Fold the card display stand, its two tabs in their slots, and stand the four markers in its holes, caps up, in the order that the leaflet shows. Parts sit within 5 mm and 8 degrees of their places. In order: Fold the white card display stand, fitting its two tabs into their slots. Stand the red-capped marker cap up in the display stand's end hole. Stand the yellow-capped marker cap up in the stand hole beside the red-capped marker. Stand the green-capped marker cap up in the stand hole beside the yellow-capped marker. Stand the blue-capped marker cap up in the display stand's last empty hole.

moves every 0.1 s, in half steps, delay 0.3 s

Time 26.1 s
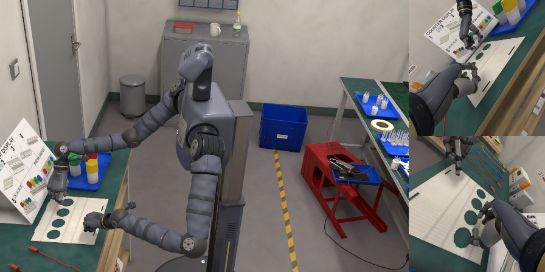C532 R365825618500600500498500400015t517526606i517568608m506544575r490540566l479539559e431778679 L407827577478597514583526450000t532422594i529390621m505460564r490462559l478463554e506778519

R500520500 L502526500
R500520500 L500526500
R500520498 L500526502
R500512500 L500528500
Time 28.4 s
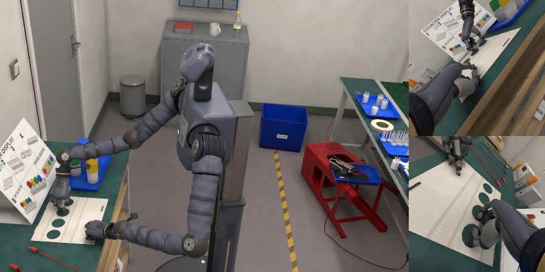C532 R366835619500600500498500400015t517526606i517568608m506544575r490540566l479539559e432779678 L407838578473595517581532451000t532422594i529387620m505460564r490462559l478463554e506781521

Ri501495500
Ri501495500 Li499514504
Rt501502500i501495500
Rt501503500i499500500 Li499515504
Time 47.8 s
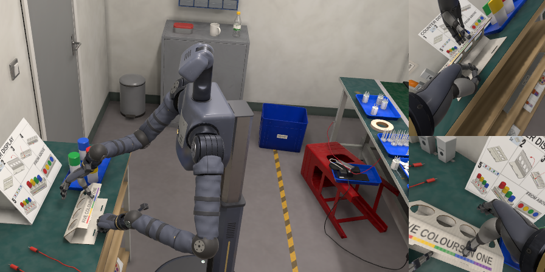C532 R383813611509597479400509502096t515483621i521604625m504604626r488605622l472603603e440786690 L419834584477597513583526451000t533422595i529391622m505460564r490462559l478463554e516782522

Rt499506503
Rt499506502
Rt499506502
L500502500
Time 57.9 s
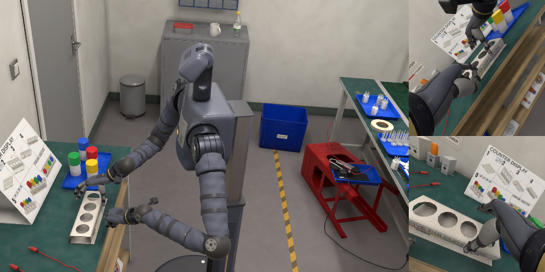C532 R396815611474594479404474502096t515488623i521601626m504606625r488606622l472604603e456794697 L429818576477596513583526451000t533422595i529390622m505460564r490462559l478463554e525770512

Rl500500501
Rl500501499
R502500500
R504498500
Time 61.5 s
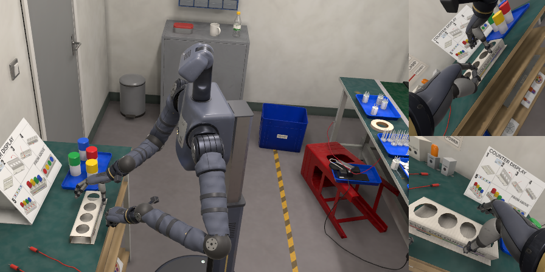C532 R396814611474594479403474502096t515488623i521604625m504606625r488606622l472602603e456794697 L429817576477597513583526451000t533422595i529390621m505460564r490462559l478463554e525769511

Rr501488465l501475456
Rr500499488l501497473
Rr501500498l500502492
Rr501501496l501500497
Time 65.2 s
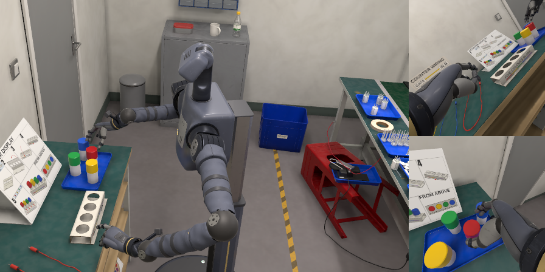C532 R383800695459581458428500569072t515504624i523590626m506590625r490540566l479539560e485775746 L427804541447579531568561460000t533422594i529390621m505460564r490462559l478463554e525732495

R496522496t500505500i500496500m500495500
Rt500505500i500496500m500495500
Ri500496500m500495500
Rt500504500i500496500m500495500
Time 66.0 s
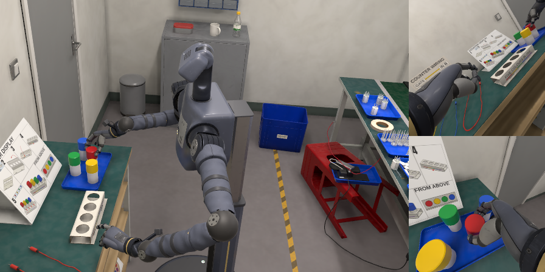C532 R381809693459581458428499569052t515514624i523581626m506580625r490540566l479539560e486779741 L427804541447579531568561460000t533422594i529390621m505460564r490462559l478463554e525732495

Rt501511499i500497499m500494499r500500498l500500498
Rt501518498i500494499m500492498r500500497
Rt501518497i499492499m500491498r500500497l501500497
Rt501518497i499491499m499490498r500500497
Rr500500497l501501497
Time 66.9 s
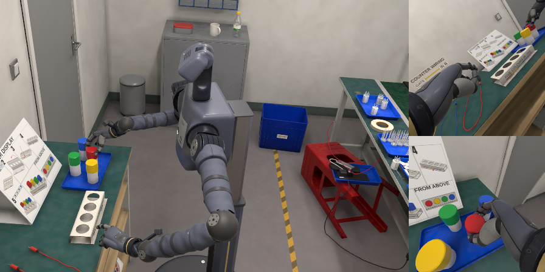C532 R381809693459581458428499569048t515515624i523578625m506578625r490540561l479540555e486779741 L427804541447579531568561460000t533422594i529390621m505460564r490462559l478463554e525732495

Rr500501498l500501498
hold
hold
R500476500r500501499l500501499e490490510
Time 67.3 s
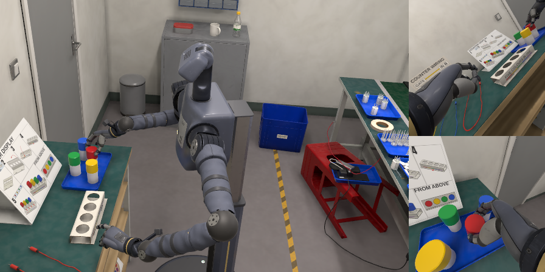C532 R381809693459581458428499569048t515515624i523578625m506578625r490541558l478541552e486779741 L427804541447579531568561460000t533422594i529390621m505460564r490462559l478463554e525732495

R500452500e482482517
R500428498e475478519
R500416500t500518497r499501499e471476519
R500410500e465474519
R500408496e458476515
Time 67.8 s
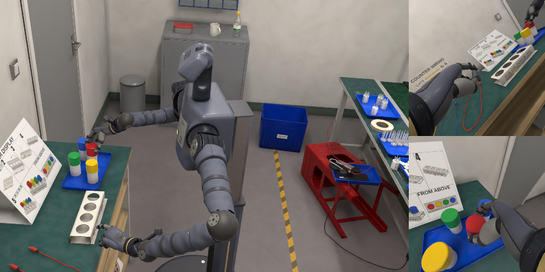C532 R381802693459581458428499569047t515515624i523577625m506578625r490542557l478542551e484777743 L427804541447579531568561460000t533422595i529390621m505460564r490462559l478463554e525732495

R503414474498498500500e450484503
R507426448498494500500e440496488
R512456414496490502500e437518464
R517484385496486502500e438540440
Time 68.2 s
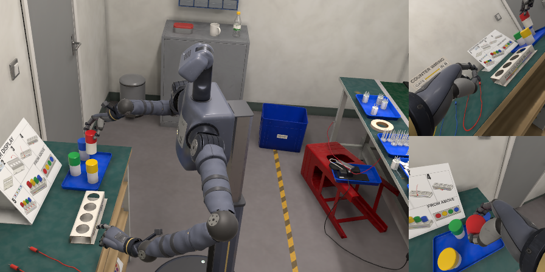C532 R381783693459581458428499569047t514515624i523577625m506578626r489543556l478542551e477772747 L427804541447579532568561460000t533422594i529390621m505460564r490462559l478463554e525732495

R518498371494486502500e442548424
R518500369494486504500e448546413
R518500371494486504500e453542409
R518500373494486502500e457536405
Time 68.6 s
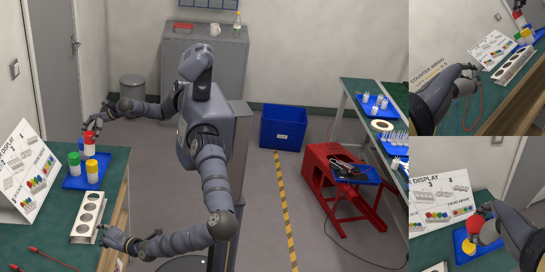C532 R384775672462579453423500563047t514515624i523577625m506578626r489543556l478542551e463776740 L427804541447579531568561460000t533422595i529390621m505460564r490462559l478463554e525732495

R516500373494486502500e461528403
R518502371494484504500e469522405
R518502371496484504500e473518405
R518500373494486502500e477512405
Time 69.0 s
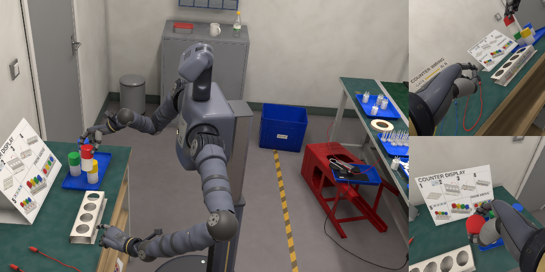C532 R388775644465576446417501555047t514515624i523577625m506578626r489543556l478542551e453785720 L427804541447579531568561460000t533422594i529390621m505460564r490462559l478463554e525732495

R518500373494486502500t502518497e481506406
R518504373494486504500e487504410
R517522379496488502500e500504420
R517544387496490502500e512506434
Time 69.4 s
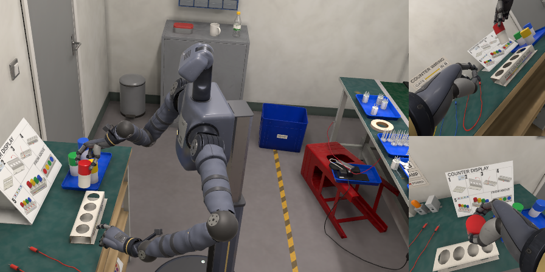C532 R392775616469574440411501546047t514515624i523577625m506578626r489543556l478542551e446789699 L427804541447579531568561460000t533422594i529390621m505460564r490462559l478463554e525732495

R513568408e523512457
R512584432498496500500e527514473
R509574456498498500500e524512485
R505554474e518508491
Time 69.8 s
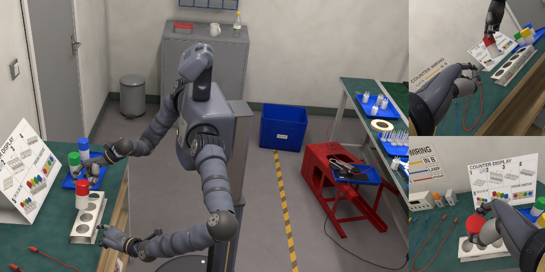C532 R396782590473572436408500539047t515515624i523577625m506578626r489543556l478542551e446789681 L427804541447579531568561460000t533422594i529390621m505460564r490462559l478463554e525732495

R502530488e510504496
hold
hold
hold
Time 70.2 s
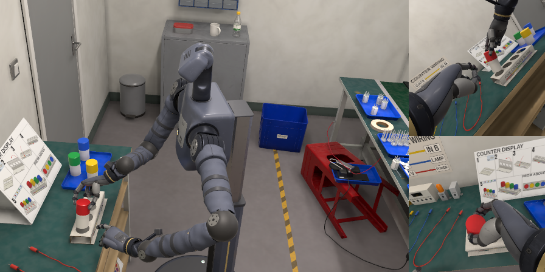C532 R397796581473571435407500538047t515515624i523577625m506578626r489543556l478542551e450792676 L427804541447579531568561460000t533422594i529390621m505460564r490462559l478463554e525732495

hold
hold
R500500502
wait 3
R498498496502500498500
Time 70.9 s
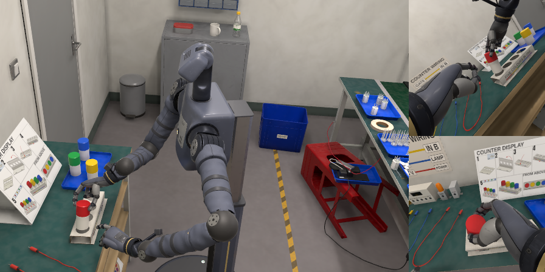C532 R397796581473571435407500538047t515515624i523577625m506578626r489543556l478542551e451792676 L427804541447579532568561460000t533422594i529390621m505460564r490462559l478463554e525732495

R498498492506500496500
R498504494
R500514498
R502520504
R502520506502500500500
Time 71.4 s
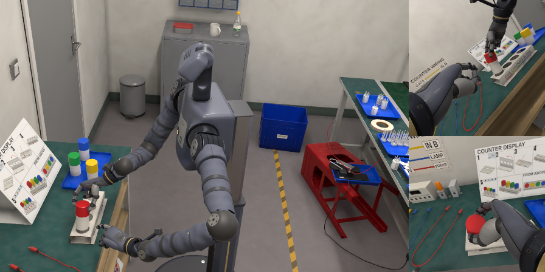C532 R397796580475573437407500538047t515515624i523577625m506578626r489543556l478542551e450791675 L427804541447579531568561460000t533422594i529390621m505460564r490462559l478463554e525732495

R496526494510500496500
R491532478518500491500
R489534476520500491500e483484462
R494534484516500496500e477484479
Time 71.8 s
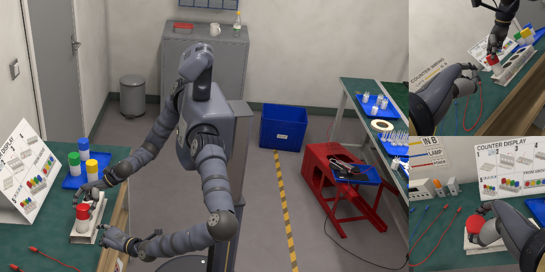C532 R397801580475574438407500538047t515515624i523577625m506578626r489543556l478542551e451792675 L427804541447579531568561460000t533422594i529390621m505460564r490462559l478463554e525732495

R496520494508500498500e484490492
R500506500e494496496
hold
hold
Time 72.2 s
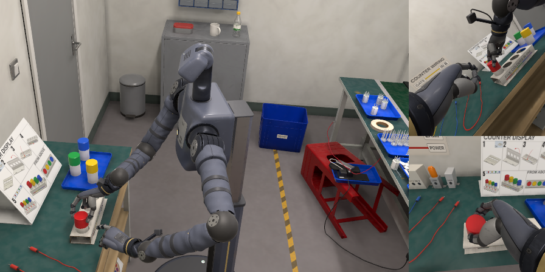C532 R395809576479583448407500538047t515515624i523577625m506578626r489543556l478542551e448789669 L427805541447579532568561460000t533422594i529390621m505460564r490462559l478463554e525732495

R500500500
hold
hold
R502500500
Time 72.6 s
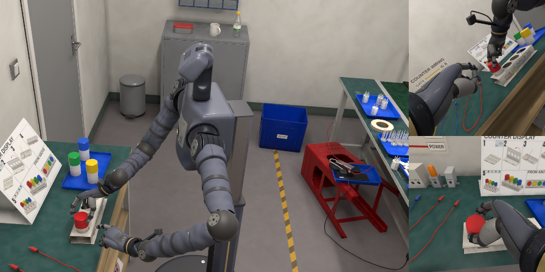C532 R395809576479583448407500538047t515515624i523577625m506578626r489543556l478542551e447789669 L427804541447579531568561460000t533422594i529390621m505460564r490462559l478463554e525732495

hold
hold
hold
R500500500t501509499i499496500m500495499
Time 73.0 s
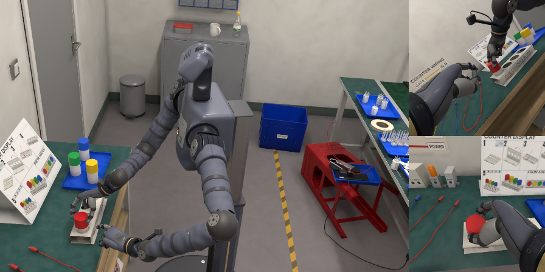C532 R395809576479583448407500538047t515515624i523577625m506578626r489543556l478542551e447789669 L427804541447579531568561460000t533422594i529390621m505460564r490462559l478463554e525732495

Rt499500500i499500500m500499500
Rt500498500i500501500m500501500
Rt500498500i500503500m500503500
Rt500497500i500504500m500504500
Rt500495500i500506500m500506500r500499502l500499501
Rm500504500r501497503l500500503
Rr500498506l500499504
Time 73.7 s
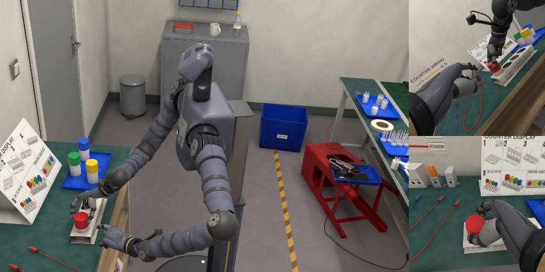C532 R395809576479583448407500538052t515513624i523579625m506580626r489543556l478542551e447789669 L427804541447579532568561460000t533422595i529390621m505460564r490462559l478463554e525732495

Rr500499504l501497504
Rr500500503l501498504
R500488500r500500502l501499504e490494498
R500468500r500500502e472482499
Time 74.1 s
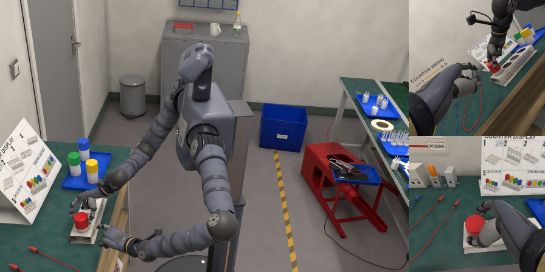C532 R395809576479583448407500538062t515508624i523584626m506585626r490540560l478541554e447789669 L427804541447579532568561460000t533422594i529390621m505460564r490462559l478463554e525732495

R499452518t500495500i500506500m500505500r500500502e466480513
R495446548r500500502e475490535
R494458580500502500500r500500502e486502564
R491480608t500499500e497508594
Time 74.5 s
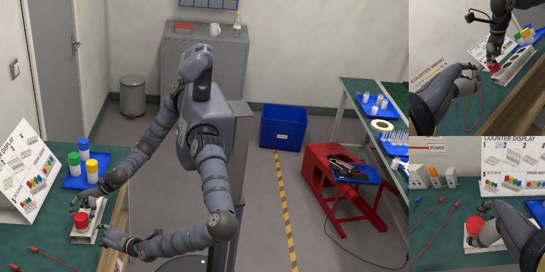C532 R395806576479583448407500538062t515508624i523585625m506585626r490540563l479539559e445787669 L427804541447579532568561460000t533422594i529390621m505460564r490462559l478463554e525732495

R492496624e507508614
R492498630e515502622
R492498628498502500500e520492623
R492500626e526482625
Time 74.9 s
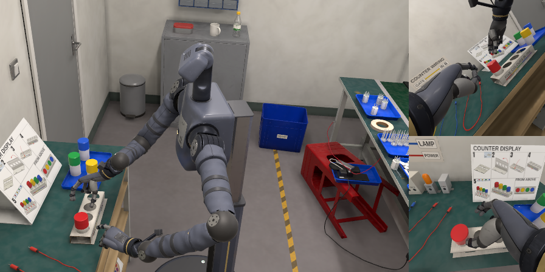C532 R394797592478583448408500539072t515503624i523590626m506590626r490540566l479539559e441787682 L427804541447579532568561460000t533422594i529390621m505460564r490462559l478463554e525732495

R492500626e530472625
R492498626500502502500e536460625
R490498626e540446625
R490498626e545432623
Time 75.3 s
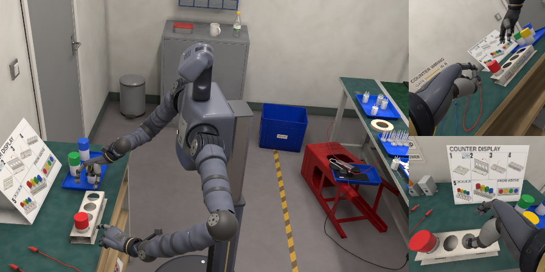C532 R392797620478582447408500540072t515503624i523590626m506590626r490540566l479539559e446785709 L427804541447579532568561460000t533422594i529390621m505460564r490462559l478463554e525732495

R491498622498502500500e547420617
R493498614e545410603
R495498596e538414581
R494498572e528428555
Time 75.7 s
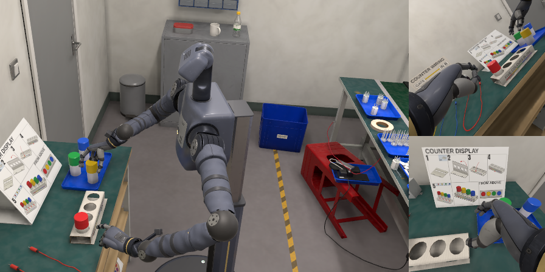C532 R390797647477582447408500540072t515503624i523590626m506590626r490540566l479539559e454774736 L427804541447579532568561460000t533422594i529390621m505460564r490462559l478463554e525732495

R495500544e515452532
hold
hold
R500500500
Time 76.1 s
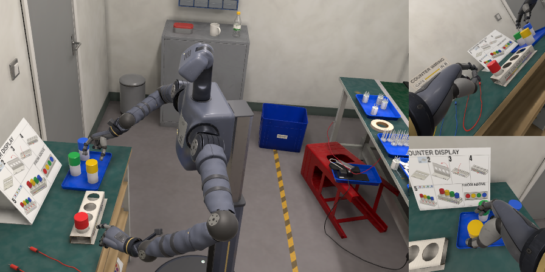C532 R388796668476581447409500541072t515503624i523590626m506590626r490540566l479539559e462756754 L427804541447579532568561460000t533422594i529390621m505460564r490462559l478463554e525732495

hold
R500508498
R498524494
R496536492
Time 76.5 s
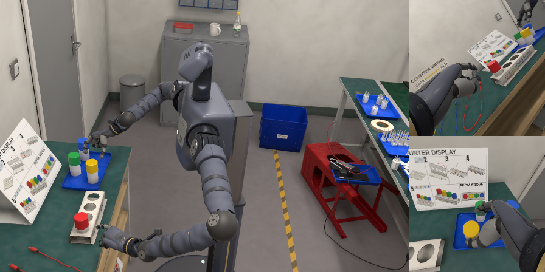C532 R388796670476581447409500541072t515503624i523590626m506590626r490540566l479539559e463753756 L427804541447579532568561460000t533422594i529390621m505460564r490462559l478463554e525732495

R494542490
R494542490t500505500i500496500m500495500
R496538490
R498528494t500505500i500496500m500495500
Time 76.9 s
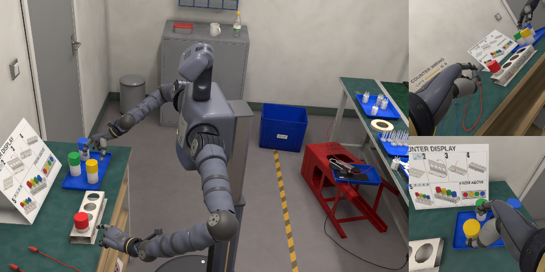C532 R388801669476581447409500541072t515503624i523590626m506590626r490540566l479539559e464757754 L427804541447579531568561460000t533422594i529390621m505460564r490462559l478463554e525732495

R498514496t500505500i500496500m500495500
Ri500496500m500495500
Rt500504500i500495500m500495500
R500498502t500504500i500495500m500495500
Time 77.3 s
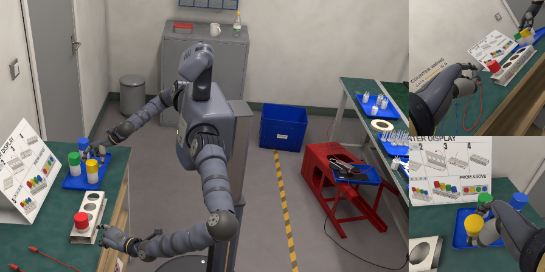C532 R387809667476581447409500541063t515508624i523587625m506585626r490540566l479539559e464763751 L427804541447579531568561460000t533422594i529390621m505460564r490462559l478463554e525732495

Rt500504500i500495500m500494500
Rt500499500i500495500m500499500
Ri500495500
Rt500501500i501500500m500498499
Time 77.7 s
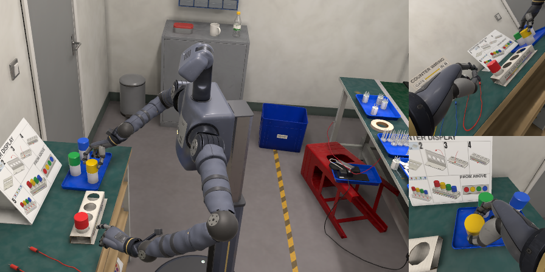C532 R386809667476581447409500541053t515513624i523581626m506580626r490540566l479539559e464763750 L427804541447579531568561460000t533422594i529390621m505460564r490462559l478463554e525732495

Rt501509500i500498500m500495499r500500499
Rt501516498i500495499m500492498r500500497l500500498
Rt501519498i499492499m500491498l501500497
Rr500500497
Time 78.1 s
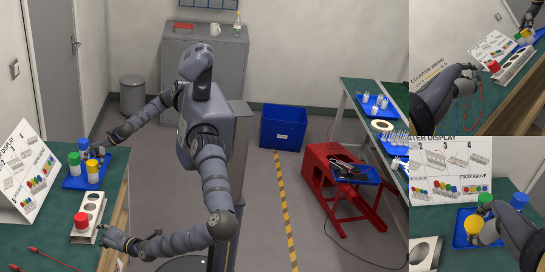C532 R386809667476581447409500541051t515511624i524577626m506578626r490540566l479539559e464763750 L427804541447579531568561460000t533422594i529390621m505460564r490462559l478463554e525732495

R500488500t501518497i499490498m500489497r500500497l501501497
R500470500r500500497
R502450492r500500497l500500498
R503434480498500500500i499492499m500490498r500501497l500500498e476486501
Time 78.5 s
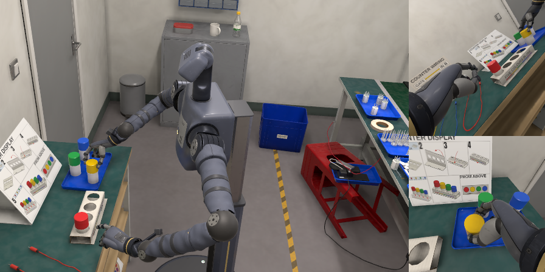C532 R386809667476581447409500541048t515514625i524577626m506577625r490540563l479539557e464763750 L427804541447579532568561460000t533422594i529390621m505460564r490462559l478463554e525732495

R507440452496500502500
R514468416496498502500r500501498l500501498
R517492389494498502500
R517502381492498502500e469582403
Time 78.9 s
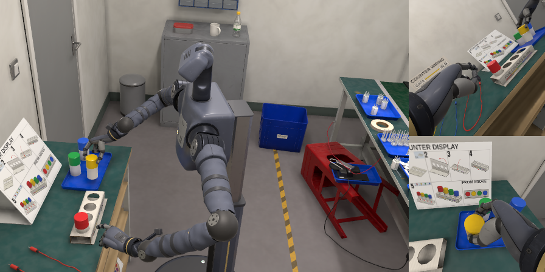C532 R387799665476581446409500541048t515514624i524576625m506577625r490540559l479540554e462761751 L427804541447579531568561460000t533422594i529390621m505460564r490462559l478463554e525732495

R519504381492498504500r500501499l500501499e473568399
R519502381492498504500e477560395
R519502383492498502500e481552392
R519502383492498502500r499501499e485544392
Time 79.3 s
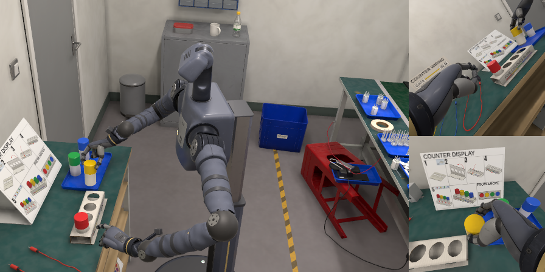C532 R390796644475578443408500540048t515514624i524576625m506577625r490541557l479541552e455776735 L427804541447579531568561460000t533422594i529390621m505460564r490462559l478463554e525732495

R517502387494498504500e489534396
R517502395494498504500e493524406
R514500414494498502500e496514422
R510500438e498508444
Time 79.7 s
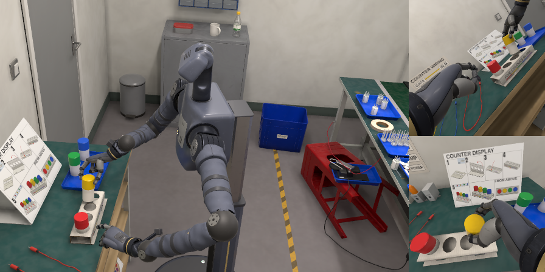C532 R394796618474574438408500539048t515514624i524576625m506577625r490542556l478541551e451787712 L427804541447579531568561460000t533422594i529390621m505460564r490462559l478463554e525732495

R507500464
R504500486498500500500
hold
hold
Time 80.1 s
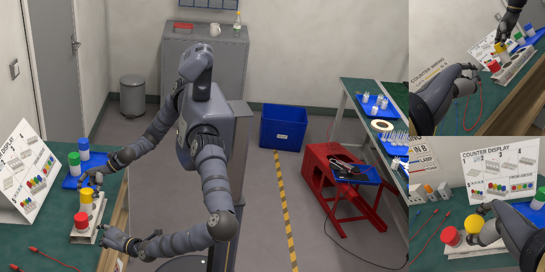C532 R397796599474572435407500538048t515514624i524576625m506577625r490542556l478541551e450791694 L427804541447579532568561460000t533422595i529390621m505460564r490462559l478463554e525732495

hold
hold
R498508500
R498516500502500498500
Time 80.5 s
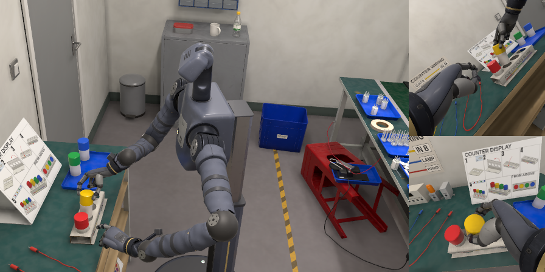C532 R397797597474571435407500538048t515514624i524576625m506577625r490542556l478541551e450791693 L427804541447579531568561460000t533422594i529390621m505460564r490462559l478463554e525732495

R500520502
R502520502502500498500
R496528492510500496500
R489532480520500491500
